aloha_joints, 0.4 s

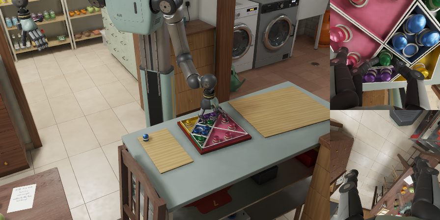R joints -29 135 26 108 -66 33 46, 491 -378 1253, 0 0 -100, 0 100 0, 126, tips 0 -75 145, 23 74 147, 0 74 147, -23 74 147. L joints -14 4 39 105 53 -102 39, 234 533 869, -3 3 -100, 63 -78 -4, 27, tips 0 23 145, 23 -87 141, 0 -22 147, -23 -86 140. Torso joints 907. Base. Camera 1507 1041 1817, -72 -44 -54, -49 87 -6
[-0.238, 0.071, 0.673, 1.837, 0.933, -1.775, 0.676, 0.21, 0.000, 0.023, 0.145, 0.023, -0.087, 0.141, 0.000, -0.022, 0.147, -0.023, -0.086, 0.140, -0.501, 2.351, 0.451, 1.881, -1.153, 0.570, 0.807, 1.00, 0.000, -0.075, 0.145, 0.023, 0.074, 0.147, 0.000, 0.074, 0.147, -0.023, 0.074, 0.147, 0.907, 0.000, 0.000, 0.000]

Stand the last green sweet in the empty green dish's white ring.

[-0.264, 0.098, 0.648, 1.873, 0.932, -1.816, 0.715, 0.28, 0.000, 0.029, 0.145, 0.023, -0.089, 0.139, 0.000, -0.027, 0.147, -0.023, -0.089, 0.139, -0.500, 2.351, 0.451, 1.882, -1.154, 0.569, 0.808, 1.00, 0.000, -0.075, 0.145, 0.023, 0.074, 0.147, 0.000, 0.074, 0.147, -0.023, 0.074, 0.147, 0.907, 0.000, 0.000, 0.000]
